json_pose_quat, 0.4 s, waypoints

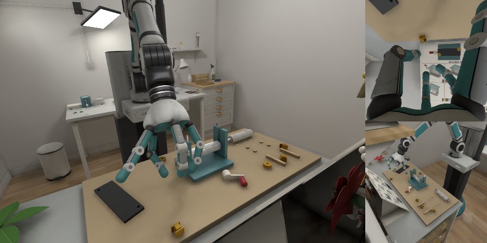R 705 -160 148, 49 -12 -86, 78 51 37, 48, tips 0 -32 146, 113 -36 129, 19 26 147, -19 26 146, -110 -36 132. Base. Camera 1000 -302 373, -82 46 -34, 50 86 -6
{"arm": {"position": [0.705, -0.160, 0.148], "rotation": [0.250, 0.489, 0.832, 0.075], "gripper": 0.048, "thumb": [0.000, -0.032, 0.146], "index": [0.113, -0.036, 0.129], "middle": [0.019, 0.026, 0.147], "ring": [-0.019, 0.026, 0.146], "little": [-0.110, -0.036, 0.132]}, "base": [0.000, 0.000, 0.000]}

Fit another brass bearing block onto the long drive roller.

{"arm": {"position": [0.736, -0.179, 0.095], "rotation": [0.076, 0.636, 0.767, 0.035], "index": [0.112, -0.037, 0.130], "ring": [-0.019, 0.025, 0.146], "little": [-0.114, -0.037, 0.128]}}
